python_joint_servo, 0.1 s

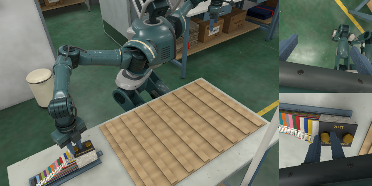R joints 67 137 -79 87 -74 86 -37, 33 -694 903, -2 -1 -100, 20 98 -1, 20. L joints 171 83 -133 125 -61 115 -135, 273 359 1014, 1 1 -100, 1 -100 -1, 110. Torso joints 262. Base. Camera 518 -1000 1570, -40 66 -63, 88 47 -6
right.servo_j([1.163, 2.398, -1.374, 1.524, -1.289, 1.504, -0.653])
right.gripper.move(0.020)
left.servo_j([2.979, 1.453, -2.325, 2.185, -1.070, 2.012, -2.348])
left.gripper.move(0.110)
torso.move(0.262)
base.move(0.000, 0.000, 0.000)

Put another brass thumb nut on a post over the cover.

right.servo_j([1.148, 2.406, -1.378, 1.528, -1.274, 1.489, -0.525])
right.gripper.move(0.000)
left.servo_j([2.979, 1.454, -2.325, 2.185, -1.070, 2.013, -2.349])
